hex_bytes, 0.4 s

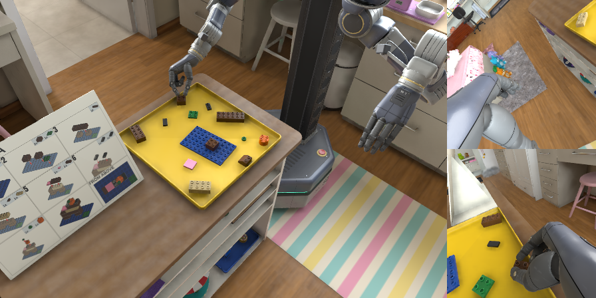R -127 867 989, 7 64 -76, -100 0 -9, 3, tips 15 33 124, 16 60 125, 6 43 74, -10 40 66, -21 39 60. L 410 687 642, 0 100 0, 68 0 74, 96, tips 15 12 123, 21 -106 124, 4 -106 125, -13 -107 122, -28 -104 102. Base. Camera 916, 2 77 64, 100 -3 0

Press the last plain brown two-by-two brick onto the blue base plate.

7747C88598C27FA760F61800800800800800800800800800800800800800800800800800800800800800000800800800800800800800800800800800800800800800800800800
